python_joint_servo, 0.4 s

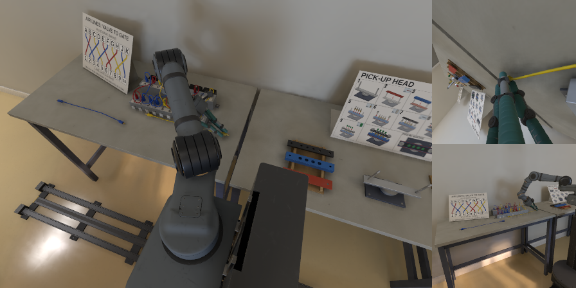R joints 75 -22 70 82 -63 81 -137, 131 -484 31, -76 1 -65, 65 0 -76, 18. Torso joints 834. Base. Camera -36 100 797, 19 -54 -82, -95 -32 0
arm.servo_j([1.303, -0.379, 1.226, 1.435, -1.101, 1.416, -2.383])
arm.gripper.move(0.018)
torso.move(0.834)
base.move(0.000, 0.000, 0.000)

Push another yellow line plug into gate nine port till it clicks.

arm.servo_j([1.300, -0.376, 1.156, 1.477, -1.105, 1.447, -2.415])
arm.gripper.move(0.000)
